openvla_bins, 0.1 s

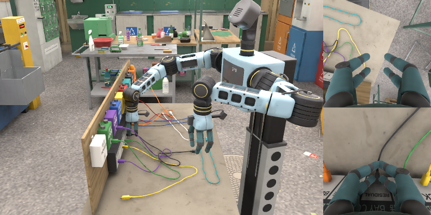R -153 138 1551, 0 92 40, 2 40 -92, 0, tips 18 -1 129, 19 8 132, -19 11 129, -19 -11 129. L 136 138 1029, -1 92 40, 25 39 -89, 30, tips 19 23 131, 19 -23 131, -19 -23 131, -19 23 131. Base. Camera 1657, -1 -92 -40

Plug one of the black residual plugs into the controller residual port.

127 128 128 128 128 128 0 128 128 128 128 128 128 128 128 128 128 128 128 128 128 128 128 128 128 67 128 128 128 128 128 128 128 128 128 128 128 128 128 128 128
